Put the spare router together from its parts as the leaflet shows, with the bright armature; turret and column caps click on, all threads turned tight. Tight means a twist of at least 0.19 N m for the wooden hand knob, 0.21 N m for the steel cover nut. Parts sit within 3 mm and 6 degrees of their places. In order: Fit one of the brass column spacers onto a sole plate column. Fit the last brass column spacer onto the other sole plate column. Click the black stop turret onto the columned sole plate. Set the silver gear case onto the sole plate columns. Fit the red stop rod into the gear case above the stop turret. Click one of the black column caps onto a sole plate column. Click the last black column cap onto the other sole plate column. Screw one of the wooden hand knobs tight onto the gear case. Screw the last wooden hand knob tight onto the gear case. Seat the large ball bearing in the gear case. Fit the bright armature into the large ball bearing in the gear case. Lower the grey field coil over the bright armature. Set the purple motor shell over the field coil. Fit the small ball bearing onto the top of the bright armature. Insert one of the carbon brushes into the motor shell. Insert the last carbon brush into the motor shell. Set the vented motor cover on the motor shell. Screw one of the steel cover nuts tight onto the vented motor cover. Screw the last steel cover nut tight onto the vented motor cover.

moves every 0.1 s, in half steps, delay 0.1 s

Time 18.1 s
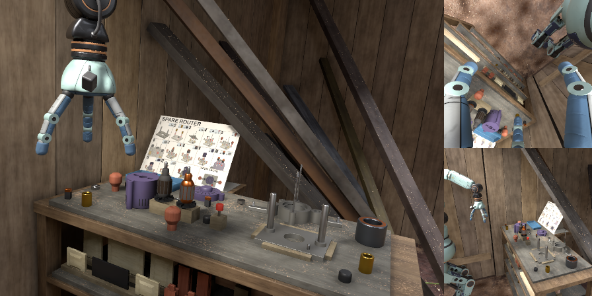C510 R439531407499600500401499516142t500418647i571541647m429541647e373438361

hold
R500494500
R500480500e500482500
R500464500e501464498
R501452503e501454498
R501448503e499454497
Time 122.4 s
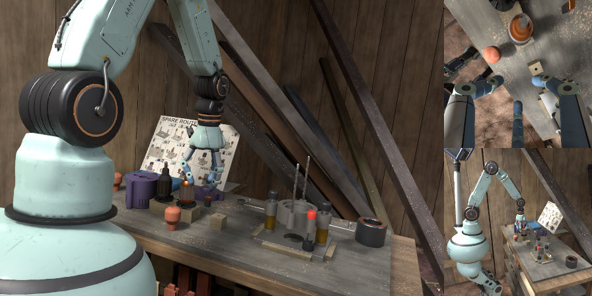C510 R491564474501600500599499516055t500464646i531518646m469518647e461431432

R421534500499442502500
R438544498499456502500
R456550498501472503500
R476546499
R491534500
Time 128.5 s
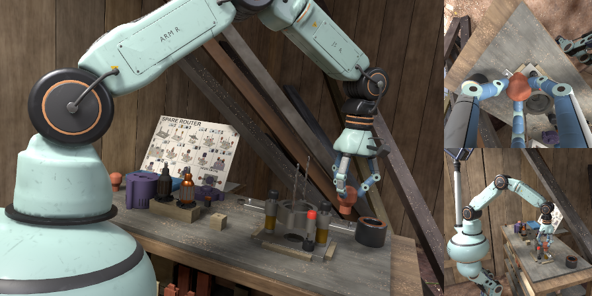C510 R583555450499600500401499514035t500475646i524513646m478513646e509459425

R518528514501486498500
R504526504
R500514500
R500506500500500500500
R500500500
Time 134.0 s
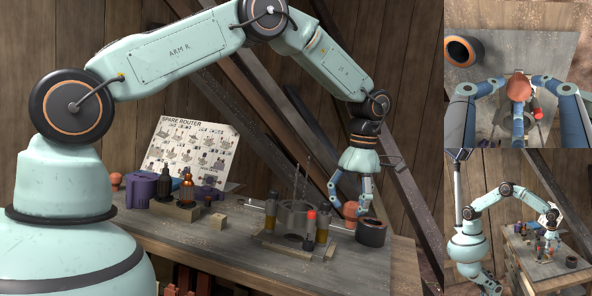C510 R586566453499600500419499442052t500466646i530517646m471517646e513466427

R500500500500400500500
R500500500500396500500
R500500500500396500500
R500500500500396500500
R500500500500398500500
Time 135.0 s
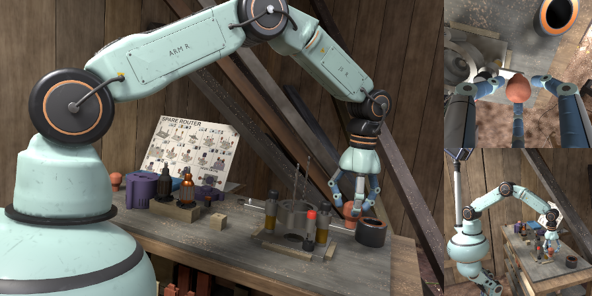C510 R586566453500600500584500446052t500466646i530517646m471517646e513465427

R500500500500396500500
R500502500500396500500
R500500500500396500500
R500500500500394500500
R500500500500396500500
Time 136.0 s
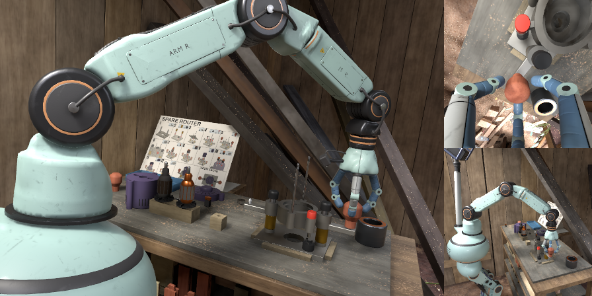C510 R586566453499600500520501598052t500466646i530517646m471517646e513466427

R500500500500396500500
R500500500500396500500
R500502500500396500500
R501500498500396500500
R499500497498394499500
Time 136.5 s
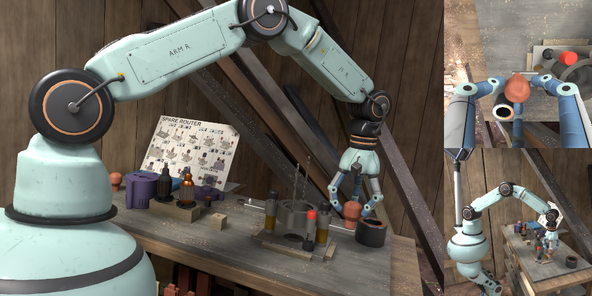C510 R586567453500600500430500572052t500466646i530517646m471517646e513466427

R500500500498396499500
R499500502500396500500
R500502500500402500500
R501500498500440500500
R500500500500478500500
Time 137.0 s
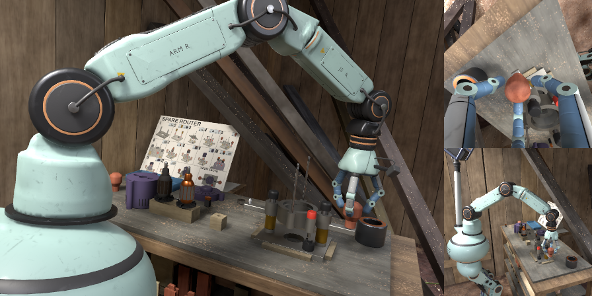C510 R586567453500600500400500494052t500466646i530517646m471517646e513465427

hold
Rt500506500i495497500m505497500
Rt500512500i490494500m510494500
Rt500512500i490494500m510494500
Rt500501499i499499499m501499499
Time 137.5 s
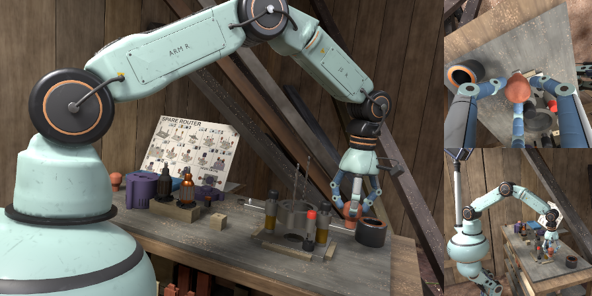C510 R586567453500600500401500484042t500471647i525514647m475515647e513465427

Rt500508495i490494494m510494494
Rt500516492i480488489m520488489
R500500500500508500500t500520490i476486486m524486486
R500498500500546500500t500520491i477487487m523486487
R500498500500588500500
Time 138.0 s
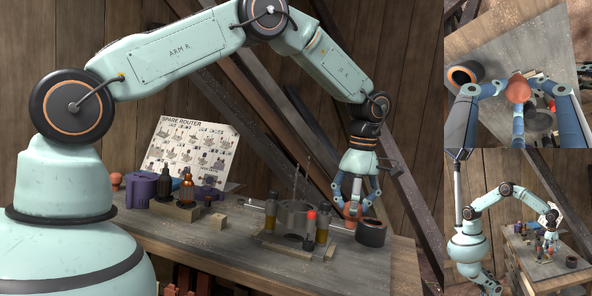C510 R586567453500600500401500486036t500473646i523513645m478514645e513465427

R498498499500608500500t500519492m522486488
R498498499500610500500
R498498499500610500500
R498498499500612500500
R498498499500612500500
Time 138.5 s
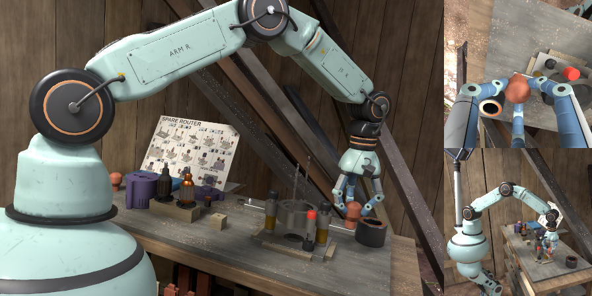C510 R586567453500600499430500572036t500473645i523513645m478513645e513466427

R498498499500612500500
R498498499500612500500
R498498499501612498500
R498498499501612498500
R498498499502612501500i478486488m522485487
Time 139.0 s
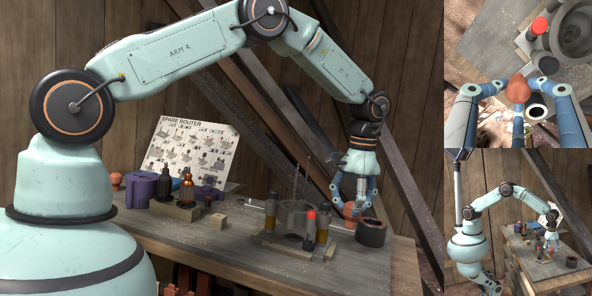C510 R586567453500600499527501596036t500474645i522513645m478514646e513466427

R498498499502612501500
R498498499500614500500
R498498499500612500500
R498498499501610498500
R498498499501612498500
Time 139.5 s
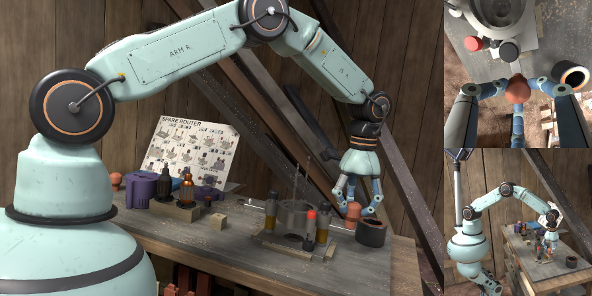C510 R586567453499600499597501525036t500474645i523513645m478514646e513466427

R497498501500612500500
R497498501502612501500
R498498499501610498500
R498498499500612500500
R497498501500612500500
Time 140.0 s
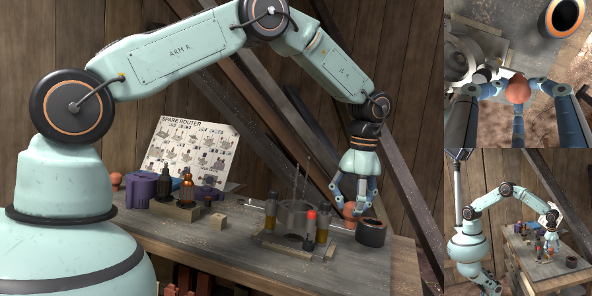C510 R586567453500600499571500429036t500474645i523513645m478514645e513466427

R500498500500612500500
R500498500501612498500m521484487
R500498500501610498500
R498498499500612500500t500514494i483489491m516487491
R500498500500612500500t500505499i494496498m506496498
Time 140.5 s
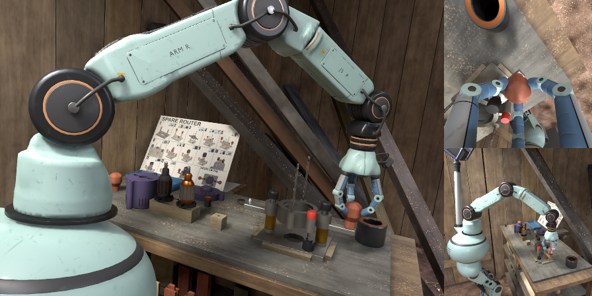C510 R586567453500600500465500406036t500473646i523513645m478513645e513466427

R500498500500604500500t500499500i501501500m499501500
R500498500500564500500t500497500i503502500m498502500
R500500500500524500500t500496500i503502500m497502500
hold
Rt500499500i502501500m497501500
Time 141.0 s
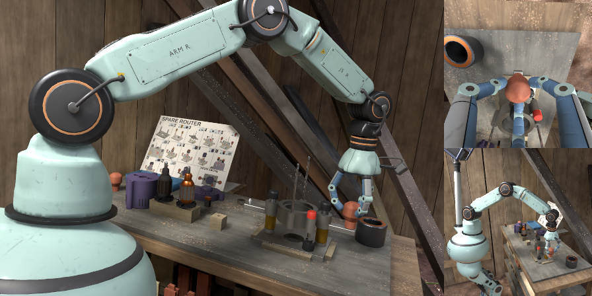C510 R586567453500600500418500443043t500470646i526514646m476516646e513466427

R500500500500490500500t500499500i502502500m497501500
R500500500500452500500t500498500m497501500
R500500500500412500500i502501501m498500501
R500500500500394500500i501501501m498500501
R500500500498388499500
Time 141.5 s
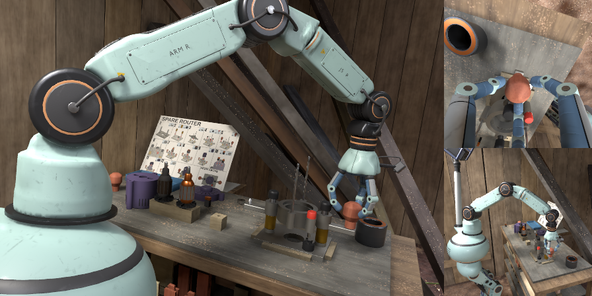C510 R586567453500600500441500419050t500467646i528516646m472517646e513466427

R500500500498388499500
R500500500499388502500
R500500500499390502500
R500500500500388500500
R500500500500388500500
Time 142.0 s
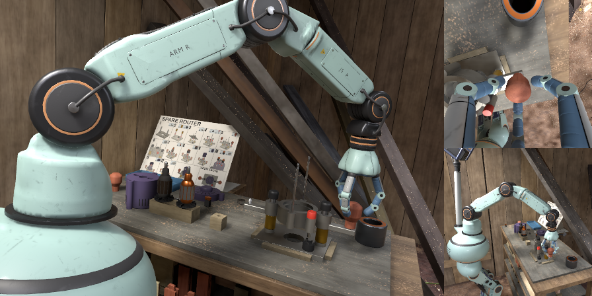C510 R586567453500600499540499408051t500467646i529517647m471517647e513466427

R500500500499388502500
R500500500499388502500
R500500500500388500500
R500500500500388500500
R500500500500390500500
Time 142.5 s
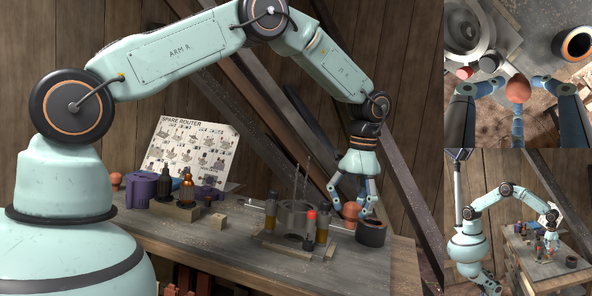C510 R586567453500600499599500489051t500467646i529517647m471517647e513466427

R500500500499388502500
R500500500499388502500
R500500500500388500500
R500500500500388500500
R500500500500388500500
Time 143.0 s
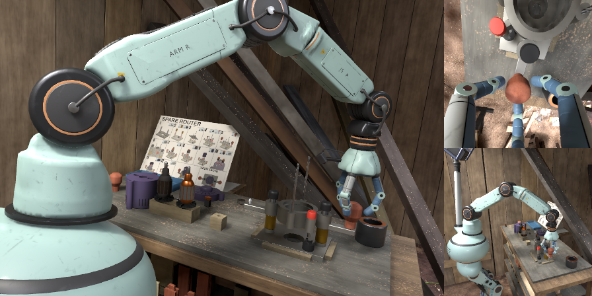C510 R586567453500600500561500579051t500467646i529517647m471517647e513466427

R500500500500388500500
R500500500500388500500
R500500500498390499500
R500500500498390499500
R500500500499388502500
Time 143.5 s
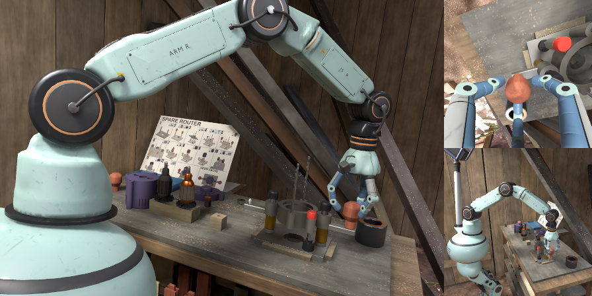C510 R586567453500600500462500592051t500467646i529517647m471517647e513466427

R500500500499390502500
R500500500500388500500
R500500500500388500500
R500500500500396500500
R500500500500436500500
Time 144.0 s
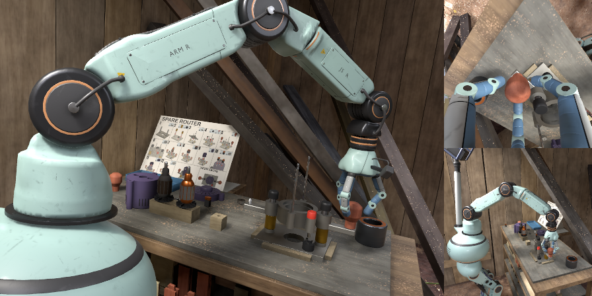C510 R586567453499600500401499514051t500467646i529517647m471517647e513466427

R500500500500476500500
hold
Rt500505501i495497500m506497500
Rt500511501i489494500m511494500
Rt500511500i489494500m511494500
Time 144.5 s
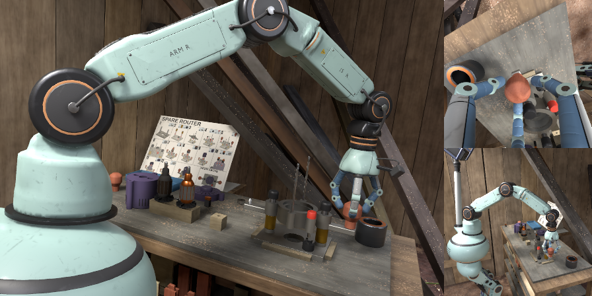C510 R586567453499600500401499484049t500468646i528516647m472516647e513466427

Rt500502499i497498499m504498499
Rt500509495i488492493m513492493
Rt500518491i478487487m522487486
R500500500500508500500t500522490i475485485m526485484
R500498500501546498500m525486486
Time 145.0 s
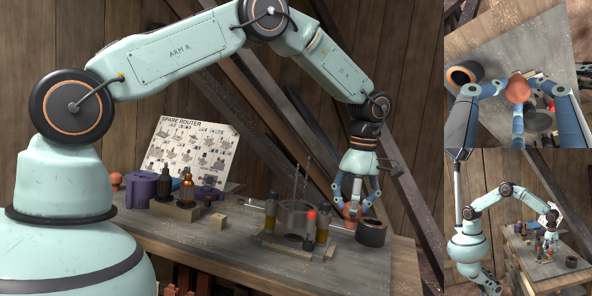C510 R586567453499600500401499484037t500473646i523513646m478513646e513466427

R500498500501588498500t500520491m524485486
R500498500500608500500i475486486
R500498500500612500500
R498498499500612500500
R498498499500612500500
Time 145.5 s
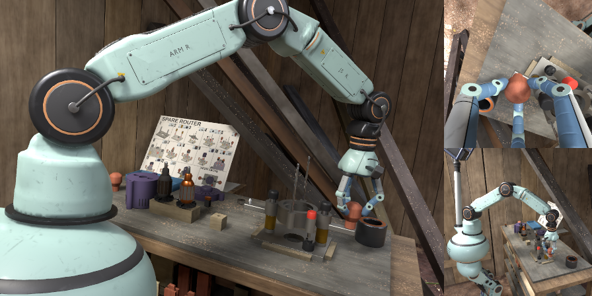C510 R586567453500600499417500556036t500473646i523513646m478513646e513466427

R498498499500612500500
R498498499500612500500
R498498499501612498500
R498498499501612498500
R498498499502612501500
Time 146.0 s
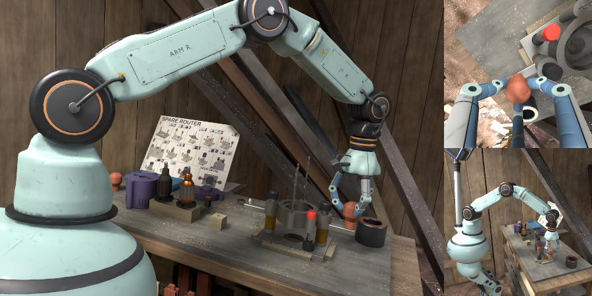C510 R586567453500600499506501600036t500473646i522513646m478513646e513466427

R498498499502614501500
R498498499500614500500i476486486m523484486
R498498499500614500500
R498498499500610500500
R498498499500612500500
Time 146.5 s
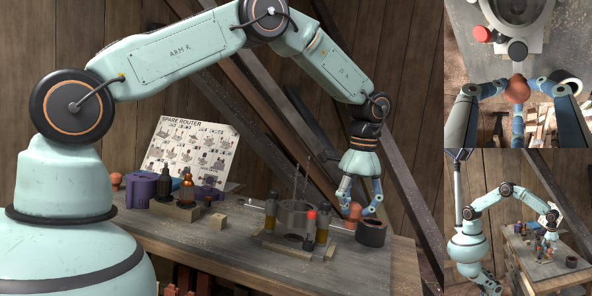C510 R586567453500600500590501544036t500473646i522513646m478513646e513466427

R498498499500612500500
R498498499500612500500
R497498501501612498500
R497498501501612498500
R497498501500612500500
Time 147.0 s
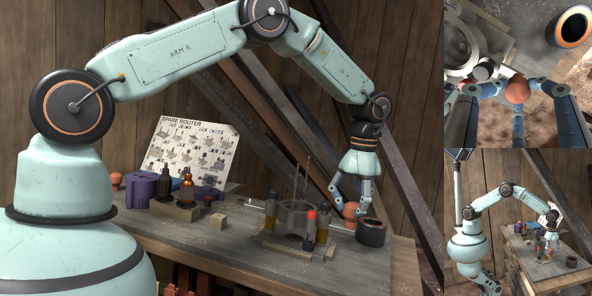C510 R586567453500600500584500445036t500473646i522513646m478513646e513466427

R497498501500612500500
R497498501500612500500
R497498501500612500500
R498500499500610500500
R498500499500612500500t500515493i481489490m518487490
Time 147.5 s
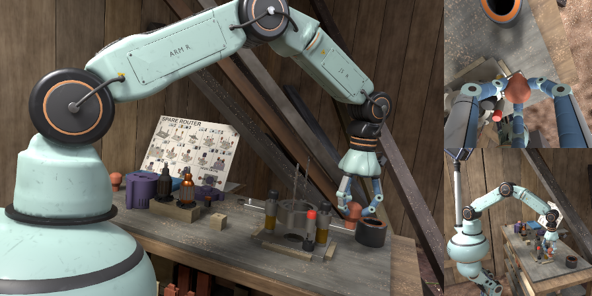C510 R586567453500600500495499400036t500473646i523513646m478513646e513466427

R499498502500612500500t500505498i493496497m506495497
R499498502500604500500t500499500i501501500m499501500
R500498500500566500500t500497500i502502500m497502500
Rt500496500i504503500m496502500
Rt500495500i505504500m494503500
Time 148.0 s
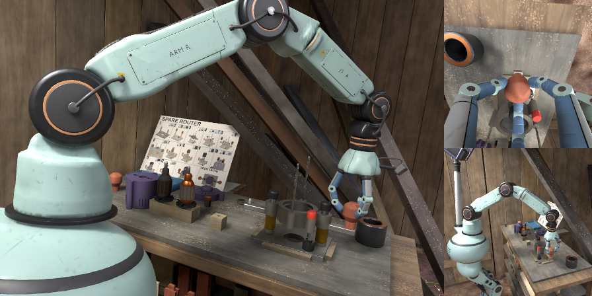C510 R586567453499600500418499442041t500470646i525514646m476515646e513466427

R500500500500500500500t500497500i504502500
Ri502501500m497501500
R500500500500492500500
R500500500500454500500
R500500500500412500500
